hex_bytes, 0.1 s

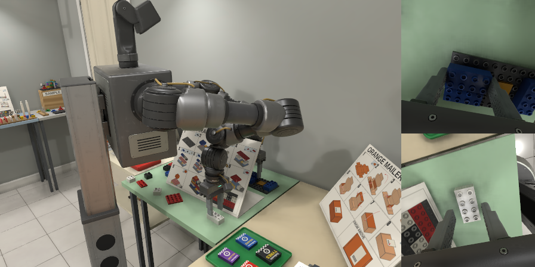R 32 605 881, 0 100 0, -74 0 -67, 42. L 224 617 1182, 0 100 0, 67 0 -74, 63. Base. Camera 652, -1 33 94, 100 4 0

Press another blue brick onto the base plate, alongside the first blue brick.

8008008008008008009F5800809821800800800852800800800
